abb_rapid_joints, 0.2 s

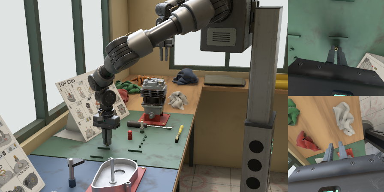R joints 103 41 -118 109 -69 3 62, 491 -310 1083, 0 0 -100, -100 -7 0, 18. L joints 59 43 -98 76 -56 -14 33, 481 379 826, 0 0 -100, 100 4 0, 9. Torso joints 915. Base. Camera -261 1545 1435, 41 -87 -28, -90 -43 -1
T_ROB_R: MoveAbsJ [102.6,41.4,-117.9,109.0,-68.9,2.8,61.8], vmax, fine, tool0;
T_ROB_R: g_MoveTo 17.6;
T_ROB_L: MoveAbsJ [59.4,42.6,-98.4,75.6,-55.8,-14.4,32.5], vmax, fine, tool0;
T_ROB_L: g_MoveTo 9.5;
Set_torso [915.0];
Set_base [0.0,0.0,0.0];

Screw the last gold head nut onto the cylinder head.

T_ROB_L: MoveAbsJ [60.5,43.2,-97.3,79.1,-58.5,-15.7,36.6], vmax, fine, tool0;
T_ROB_L: g_MoveTo 8.3;
